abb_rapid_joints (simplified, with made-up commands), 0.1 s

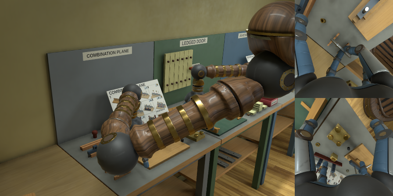R joints 37 71 -94 99 71 -90 -35, 670 -115 115, 0 0 -100, -13 99 0, 195, tips 0 -110 179, 110 0 179, 0 109 179, -110 0 179. L joints 70 64 -95 113 58 -90 140, 628 359 110, 14 2 -99, 13 -99 0, 3, tips 0 11 178, 130 0 169, 0 -12 179, -130 0 169. Torso joints 395. Base. Camera -265 896 728, 76 -55 -33, -58 -81 1
T_ROB_R: MoveAbsJ [37.4,71.3,-93.6,99.2,71.0,-89.6,-35.0], v10, fine, tool0;
T_ROB_R: g_MoveTo 195.4;
T_ROB_R: Set_thumb [0.0,-109.9,179.0];
T_ROB_R: Set_index [109.7,-0.1,178.9];
T_ROB_R: Set_middle [0.4,109.2,179.4];
T_ROB_R: Set_ring [-109.7,-0.2,178.9];
T_ROB_L: MoveAbsJ [70.3,64.5,-94.6,113.4,58.2,-90.4,139.7], v10, fine, tool0;
T_ROB_L: g_MoveTo 3.1;
T_ROB_L: Set_thumb [0.0,11.0,178.3];
T_ROB_L: Set_index [129.8,0.0,168.9];
T_ROB_L: Set_middle [-0.2,-11.7,178.9];
T_ROB_L: Set_ring [-129.9,0.0,168.9];
Set_torso [394.9];
Set_base [0.0,0.0,0.0];

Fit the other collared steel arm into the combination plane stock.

T_ROB_R: Set_thumb [0.0,-109.7,179.2];
T_ROB_R: Set_index [109.8,-0.1,179.2];
T_ROB_R: Set_middle [0.5,109.6,179.2];
T_ROB_R: Set_ring [-109.8,-0.2,179.1];
T_ROB_L: MoveAbsJ [66.4,64.0,-93.9,116.2,58.0,-93.2,145.4], v300, fine, tool0;
T_ROB_L: g_MoveTo 0.0;
T_ROB_L: Set_thumb [0.0,-8.1,165.3];
T_ROB_L: Set_index [121.7,0.0,173.5];
T_ROB_L: Set_middle [-0.2,16.4,158.8];
T_ROB_L: Set_ring [-121.8,0.0,173.5];
Set_base [-0.1,-0.1,0.0];
